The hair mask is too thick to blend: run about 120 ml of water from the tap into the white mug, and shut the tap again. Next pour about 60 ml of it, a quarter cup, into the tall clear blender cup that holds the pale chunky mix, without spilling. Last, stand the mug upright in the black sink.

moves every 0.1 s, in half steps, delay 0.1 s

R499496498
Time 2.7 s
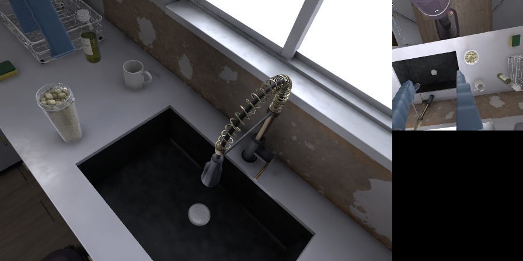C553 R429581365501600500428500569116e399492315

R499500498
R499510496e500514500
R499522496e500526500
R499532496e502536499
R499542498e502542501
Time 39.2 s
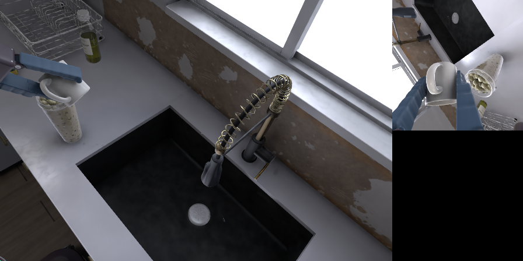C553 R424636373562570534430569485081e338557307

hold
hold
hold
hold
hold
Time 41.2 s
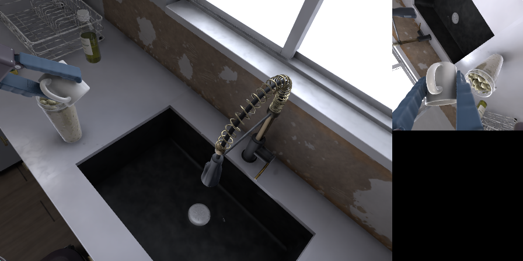C553 R424636373562570534430569485081e338557307

hold
hold
hold
hold
hold
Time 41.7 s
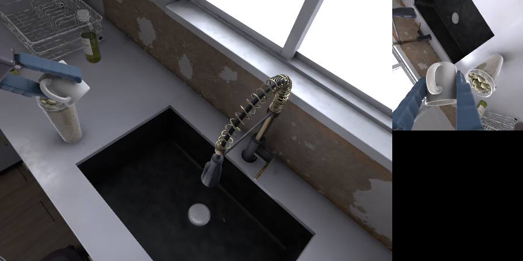C553 R424636373562570534430569485081e338557307

hold
hold
hold
hold
hold
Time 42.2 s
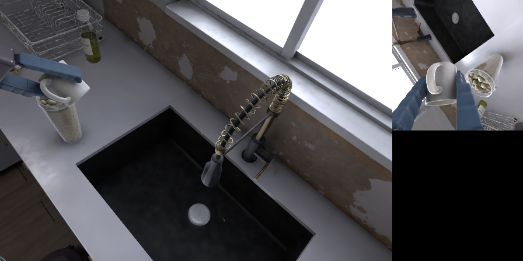C553 R424636373562570534430569485081e338557307

hold
hold
R499496496495500491500
R498498494491500482500
R498502494493500481500
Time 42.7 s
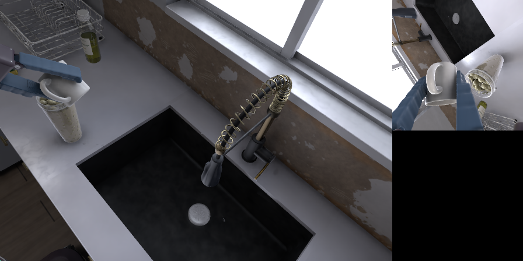C553 R424636373566568532433572484081e334562308

R501500496494500485500e477528508
R503496495494500487500
R503494495494500487500
R505492495494500487500e485520506
R503492495495500489500
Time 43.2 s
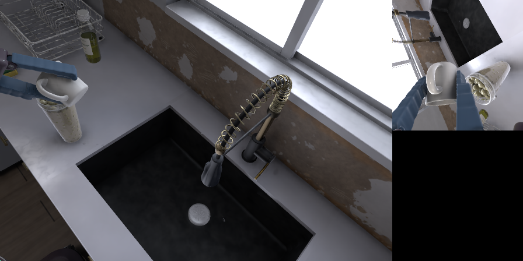C553 R425637373574561528443579479081e329568310

R503494495495500489500
R505494495496500486500
R505494495494500487500e487522506
R503494495495500489500
hold
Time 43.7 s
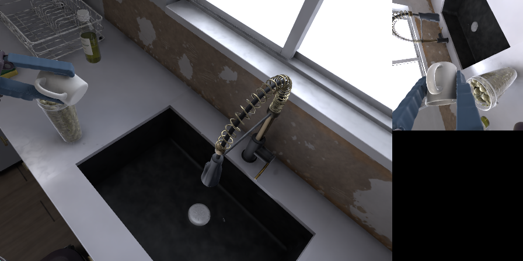C553 R426637372581553525453584475081e325575311

R500496494499500496500
hold
hold
hold
R501494498
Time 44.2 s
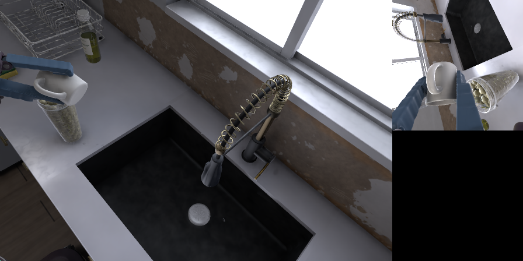C553 R426637372582551525455585474081e324576311

hold
hold
hold
R499496496502500501500
R495498497506500513500e522456498
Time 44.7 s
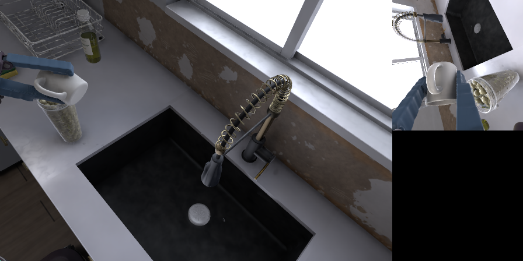C553 R426637372582551524455585474081e324576311

R494498500511500524500
R494496502514500527500
R494492502512500522500
R494490500507500511500
hold
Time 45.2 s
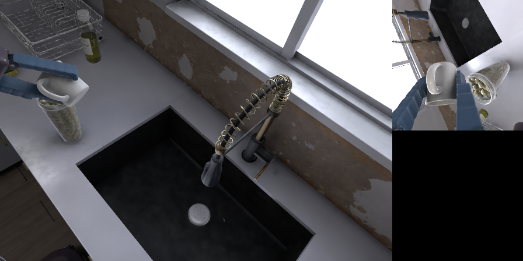C553 R425637373571564529439577481081e334561309

hold
hold
hold
hold
hold
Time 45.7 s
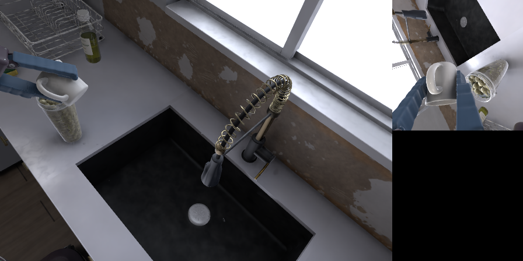C553 R424636373571564530438576481081e334560309

hold
hold
hold
hold
hold
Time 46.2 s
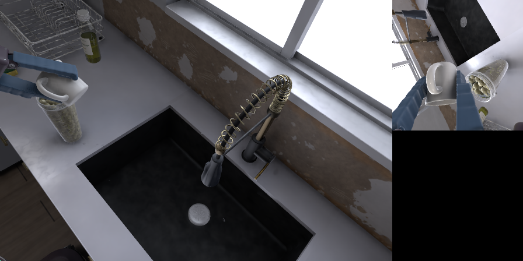C553 R424636373571564530438576481081e334560309

hold
hold
hold
hold
hold
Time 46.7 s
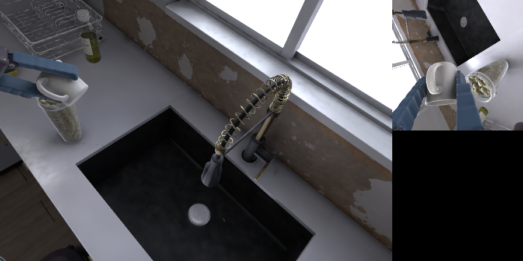C553 R424636373570564530438576481081e334560309

hold
hold
hold
hold
hold
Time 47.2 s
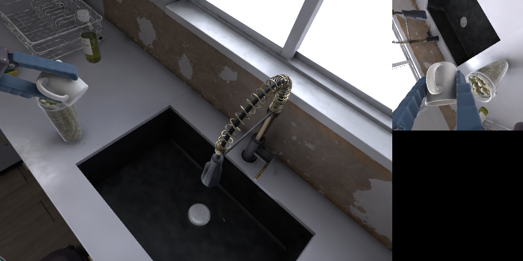C553 R424636373570564530438576481081e334560309

hold
hold
hold
hold
hold
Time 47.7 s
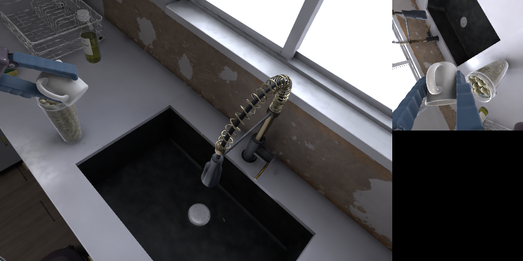C553 R424636373571564530438576481081e334560309

hold
hold
hold
hold
hold
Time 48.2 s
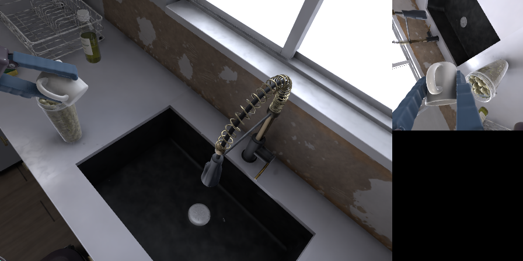C553 R424636373570564530438576481081e334560309

hold
hold
hold
hold
hold
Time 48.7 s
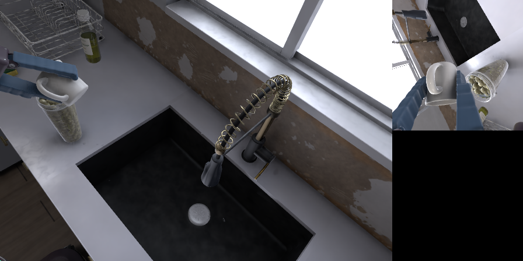C553 R424636373570564530438576481081e334560309

hold
hold
hold
hold
hold
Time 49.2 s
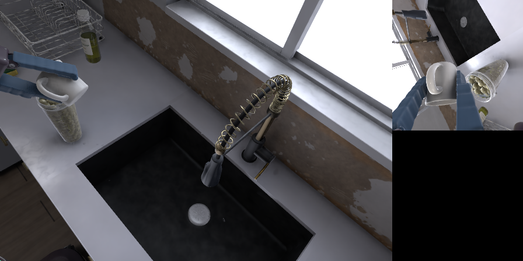C553 R424636373570564530438576481081e334560309

hold
hold
hold
R520488497505500509500
R543480497509500518500
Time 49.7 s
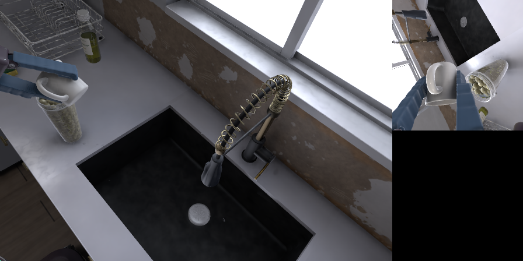C553 R425636373570565530437576482081e337558309

R560480499513500526500
R567486503516500529500
R566494505517500531500
R563502504519500532500
R556512502519500532500
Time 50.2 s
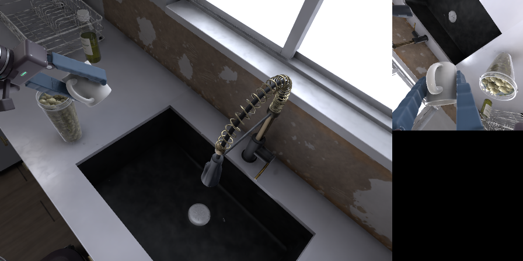C553 R440634374552577536420559488081e366542307

R551522497519498532500
R542534495519498532500
R538540494518498535500
R533544493517498533500
R531552492517498533500
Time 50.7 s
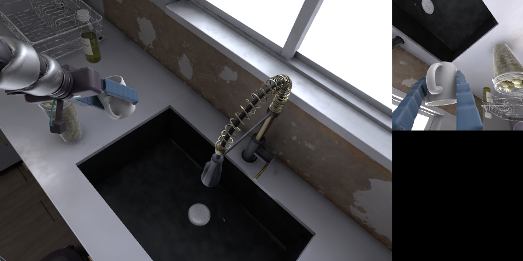C553 R453643374524583550405530494081e410542294

R530556490517496533500
R534566487515496531500
R538580486510496520500
R541588485506496507500
R537592484502494501500
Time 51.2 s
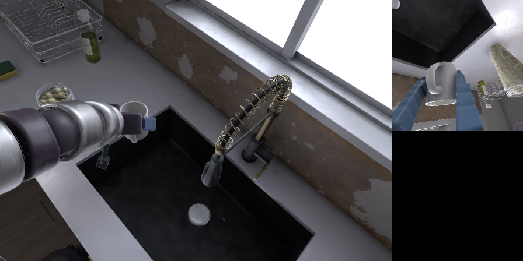C553 R464662370495579561400501491081e444567279

R539596483499494498500
R540594485497492495500e538562527
R540594487497494495500e538554542
R542594487497494495500e534558543
R540596487498494494500e534566543
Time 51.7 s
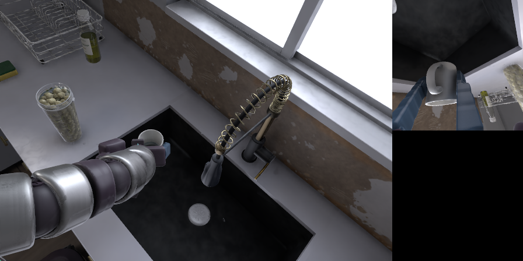C553 R475690366488578562401498483081e457591281

R538594488498494494500e535564546
R541598485497494495500e537570552
R536594488497494495500e530572550
R541594489498496494500e534576543
R535592491498496494500e533578537
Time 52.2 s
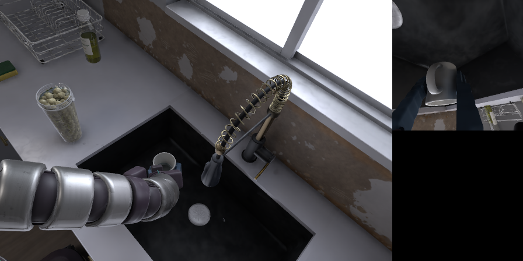C553 R488721361483578560403498474081e469616295

R533588491e527582530
R517572495501500496500e522568519
R508552500e512550513
R501536502e499536513
R495526505499502498535e501524512
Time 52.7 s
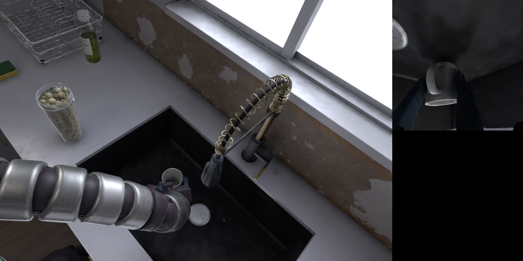C553 R494741359482578560404499472081e474632300

R497510505e500512508
R499500502499500498500
hold
hold
hold
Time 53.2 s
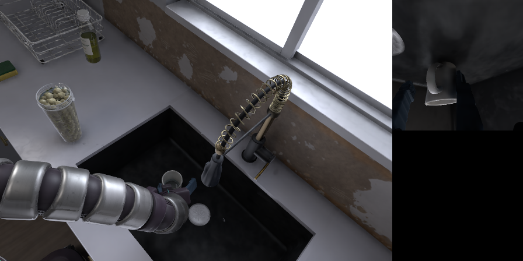C553 R494745359483579560404500472116e474636301

hold
hold
hold
hold
R497496503
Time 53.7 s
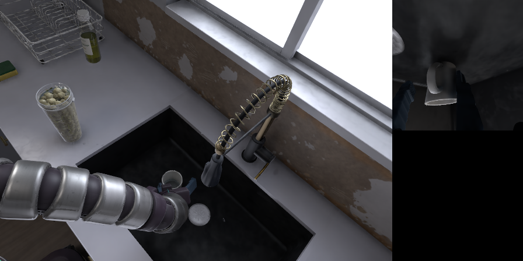C553 R494745360483579559404500472116e474636301

hold
hold
hold
hold
hold
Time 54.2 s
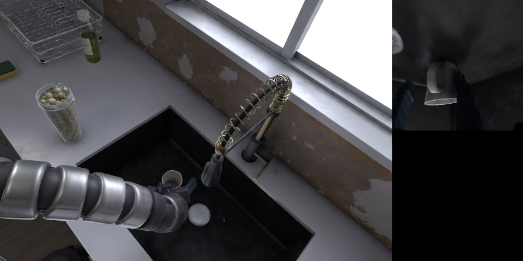C553 R494745360483579559404500472116e474636301

hold
hold
hold
hold
hold
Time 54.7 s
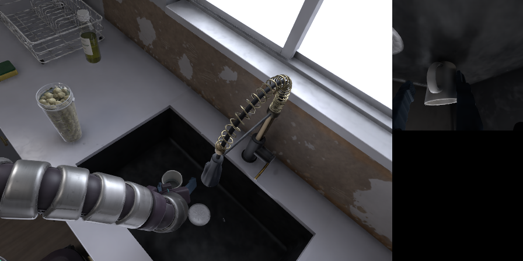C553 R494745360483579559404500472116e474636301

hold
hold
hold
hold
hold
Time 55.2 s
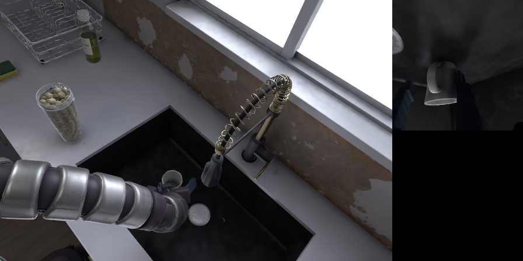C553 R494745360483579559404500472116e474636301

hold
hold
hold
hold
hold
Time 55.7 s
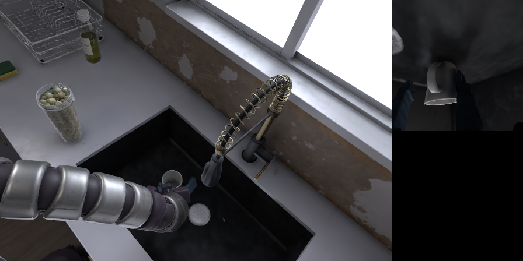C553 R494745360483579559404500472116e474636301

hold
hold
hold
hold
hold
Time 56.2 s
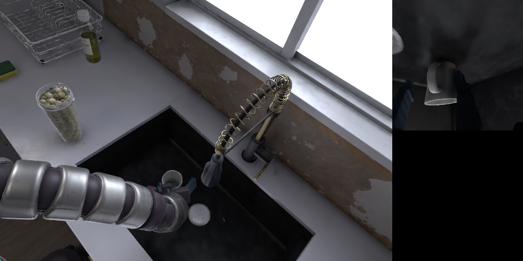C553 R494745360483579559404500472116e474636301

hold
hold
hold
hold
hold
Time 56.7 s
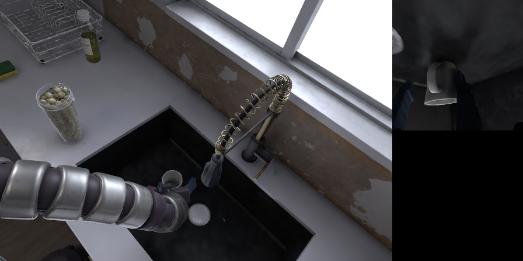C553 R494745360483579559404500472116e474636301

hold
hold
hold
hold
hold
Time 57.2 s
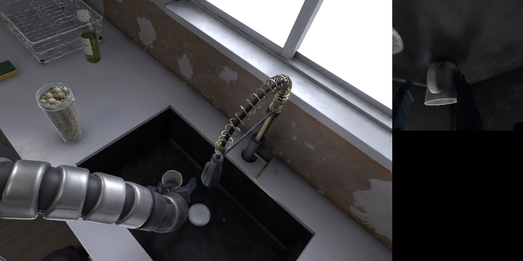C553 R494745360483579559404500472116e474636301

hold
hold
hold
hold
R499474490
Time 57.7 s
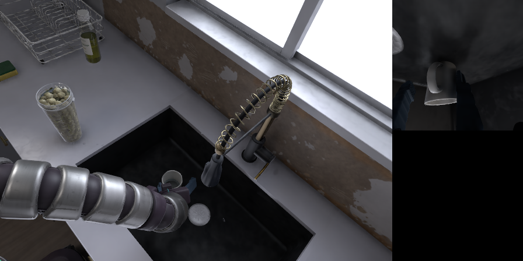C553 R494745360483579559404500472116e474636301

R501450479
R500426469
R502408462
R503402464
R503406472
